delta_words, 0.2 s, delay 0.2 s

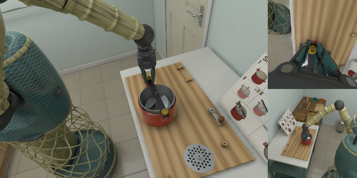R -15 574 621, 0 100 0, 100 0 3, 23. Camera 747, -11 72 69, 99 16 0

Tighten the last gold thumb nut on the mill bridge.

R left 2 up 1 away 1 open 15
